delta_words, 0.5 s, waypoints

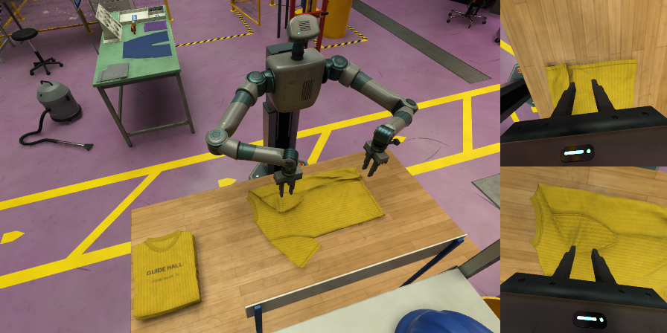R 137 1126 794, -1 100 -1, 96 1 28, 40. L 572 1098 904, 0 100 0, 29 0 -96, 40. Base. Camera 1248, -3 75 66, 100 4 0

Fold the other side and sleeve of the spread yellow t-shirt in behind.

R right 0 L left 9 up 38 near 26 B500500500
